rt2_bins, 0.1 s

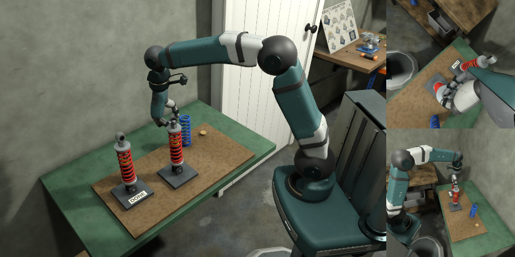R 454 -267 299, -49 -35 -80, 65 46 -60, 13, tips 17 31 123, 23 54 123, 2 64 125. Base. Camera 477 624 928, -8 -79 -60, -99 12 -2

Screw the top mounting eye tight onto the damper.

0 129 128 128 128 129 87 255 128 128 128 128 128 128 128 128 128 128 128 128
